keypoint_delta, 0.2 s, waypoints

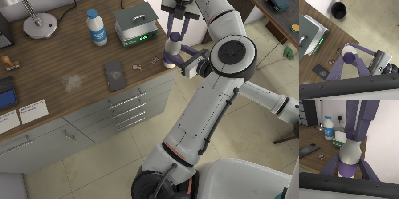R 118 676 523, -62 34 71, 75 0 66, 65. L 119 583 522, 0 100 0, 95 0 -32, 40. Camera 765, 3 92 39, 100 -3 0

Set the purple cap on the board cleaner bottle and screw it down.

R500500500506501506494500495 L500503500462500513538500487
